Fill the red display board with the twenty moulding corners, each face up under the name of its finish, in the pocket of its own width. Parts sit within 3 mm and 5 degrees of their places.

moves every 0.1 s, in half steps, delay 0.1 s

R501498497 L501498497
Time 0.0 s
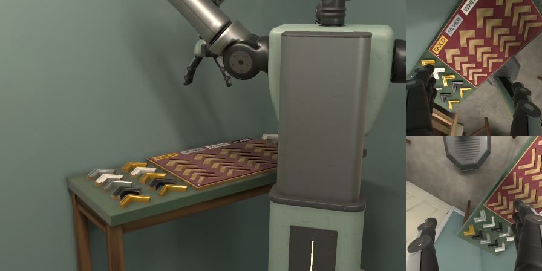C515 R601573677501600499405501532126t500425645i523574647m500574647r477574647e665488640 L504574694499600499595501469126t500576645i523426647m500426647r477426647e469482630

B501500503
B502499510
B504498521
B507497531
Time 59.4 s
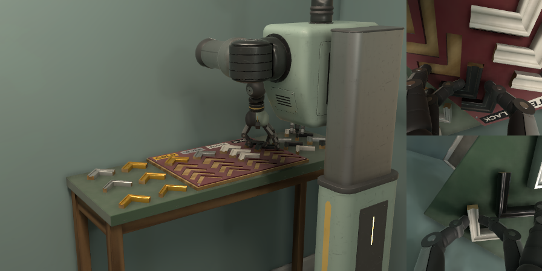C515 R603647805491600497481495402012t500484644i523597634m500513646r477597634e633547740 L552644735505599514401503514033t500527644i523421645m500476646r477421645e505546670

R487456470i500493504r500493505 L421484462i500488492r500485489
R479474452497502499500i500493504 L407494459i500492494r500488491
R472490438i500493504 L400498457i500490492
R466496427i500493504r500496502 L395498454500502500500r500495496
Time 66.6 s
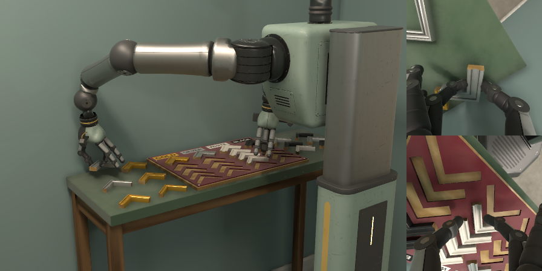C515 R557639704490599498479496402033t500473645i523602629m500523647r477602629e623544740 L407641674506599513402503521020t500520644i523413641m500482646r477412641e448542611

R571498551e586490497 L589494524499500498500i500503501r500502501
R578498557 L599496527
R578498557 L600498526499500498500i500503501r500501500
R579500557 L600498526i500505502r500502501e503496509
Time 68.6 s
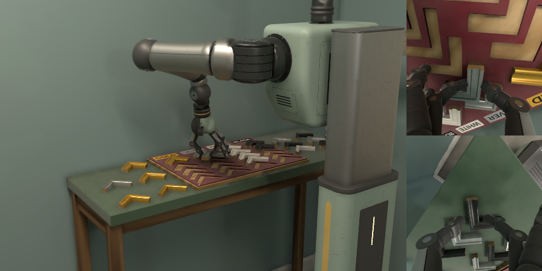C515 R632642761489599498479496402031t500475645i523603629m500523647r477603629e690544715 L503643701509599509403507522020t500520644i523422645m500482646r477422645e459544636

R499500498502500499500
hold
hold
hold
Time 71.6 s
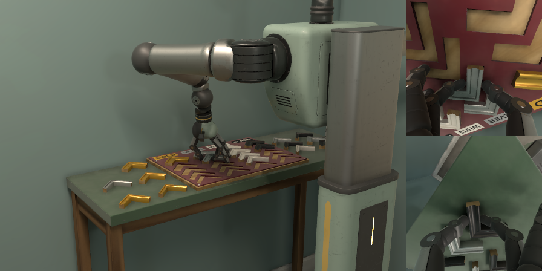C515 R631648761488599499480496402017t500482645i523601630m500516646r477601631e689545716 L503646701506599514402503521029t500523644i523418643m500477646r477418643e459546635

R499480498t500521491i500494505r500494505 L483478495t500507501i500487491m500499500r500487492
R497462497t500520491i500494505r500494505 L468464492t500501500i500489491r500490493
R486456490i500493505r500494505 L447470489t500498500i500491493r500491494
R472460480i500495504 L432484488r500494495
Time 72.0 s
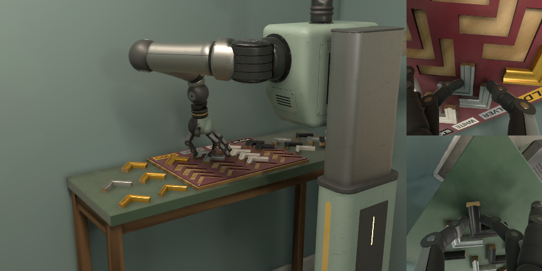C515 R631643761488599499480496402016t500483644i523593637m500516646r477593637e690544716 L498641700506599514402503522037t500529645i523401632m500475646r477403633e457544633

R450474471e483488519 L417494487
R432490463498500501500i500497502r500499501e470490528 L411498487r500498498
R419498457 L408500486499500503500
R415500452497500499500 L409500483
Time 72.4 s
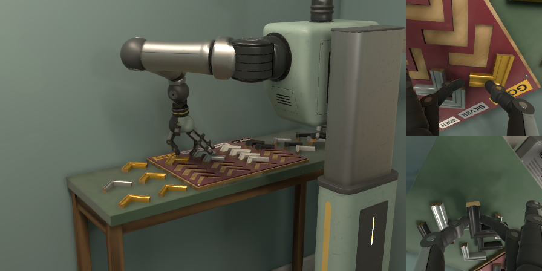C515 R619639754488599498480496402016t500483644i523589640m500516646r477588640e687542718 L480640697506599513402503521035t500527645i523397629m500475646r477398629e453541624

R415498452 L410496485
R414498450498500501500 L408498486
R412498450498500501500 L409498483
R412498450e424488542 L409498483498500501500e497492492
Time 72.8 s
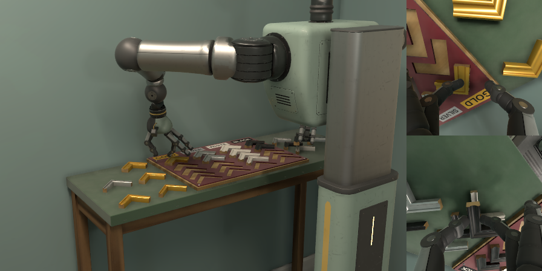C515 R600639744489599497480495402016t500483644i523587641m500516646r477589640e676543726 L460640695506599513402503521034t500527645i523398629m500475646r477398629e450541618

R412498450498500501500e417486540 L408498486e500492500
R416498453 L413498488e499498503
R425502455498500501500 L419500486e503500508
R434504462498500501500 L430504489e505504513
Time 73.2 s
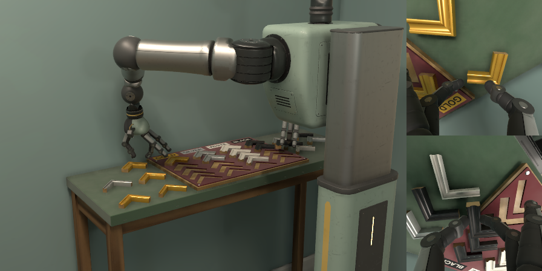C515 R581639733490599496480494402016t500483644i523587641m500516646r477589640e660541734 L440640692506599512402503521034t500527645i523398629m500475646r477398629e449540616

R452512472 L452514491
R472520482 L472522493499500503500
R488512491 L488514496
hold
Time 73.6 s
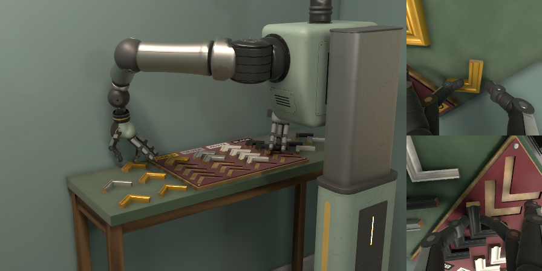C515 R572642728490599495480493402016t500483644i523587641m500516646r477589640e648542738 L430644691506599511402503522034t500527645i523398629m500475646r477398629e450541618

R502498499500500500500
hold
hold
hold
R504500499 L502498499
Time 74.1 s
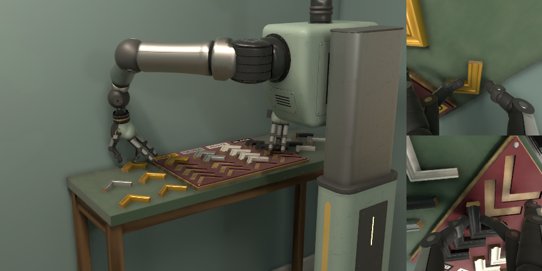C515 R572642728490599495480493402016t500483644i523587641m500516646r477589640e647543738 L430644690505599511402503521034t500527645i523398629m500475646r477398629e450542618

L504498501
hold
R502498499
L501498497
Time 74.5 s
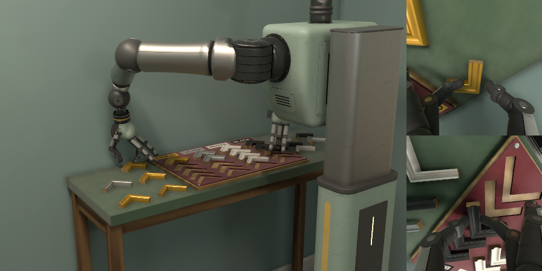C515 R572642729490599495480493402016t500483644i523587641m500516646r477589640e647543738 L430644691505599511402503521034t500527645i523398629m500475646r477398629e450542618

hold
R500500500498500501500
R496502501496500501500 L502502499
R494506502 L500506500500498500500
R498508501 L502510499
